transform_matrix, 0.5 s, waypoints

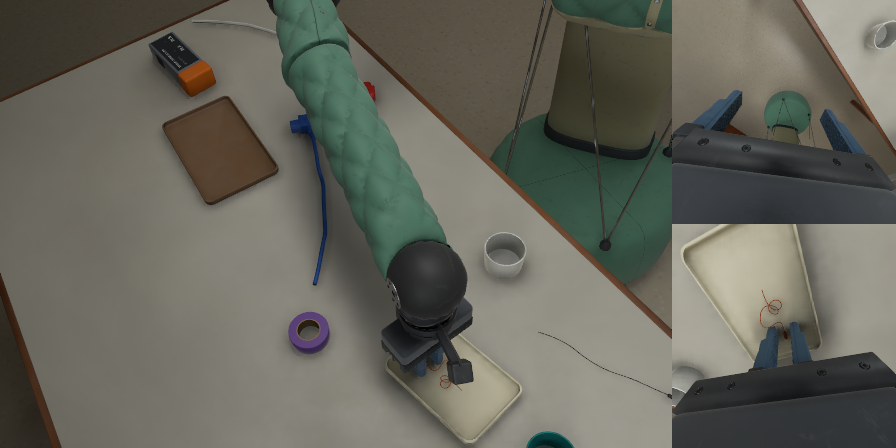R 959 -91 18, 0 0 -100, 87 -49 0, 18. L 614 186 260, 0 0 -100, 0 -100 0, 110. Camera 1341 57 885, -50 -33 -80, -43 90 -11
right matrix: 0.493 0.870 -0.002 0.959 0.870 -0.493 -0.001 -0.091 -0.001 -0.001 -1.000 0.018; gripper: 0.018
left matrix: 1.000 0.002 -0.002 0.614 0.002 -1.000 0.001 0.186 -0.002 -0.001 -1.000 0.260; gripper: 0.110

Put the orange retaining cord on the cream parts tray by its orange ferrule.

right matrix: 0.493 0.870 -0.003 0.959 0.870 -0.493 -0.002 -0.091 -0.003 -0.001 -1.000 0.064; gripper: 0.049
left matrix: 1.000 0.002 -0.001 0.614 0.002 -1.000 0.002 0.186 -0.001 -0.002 -1.000 0.260
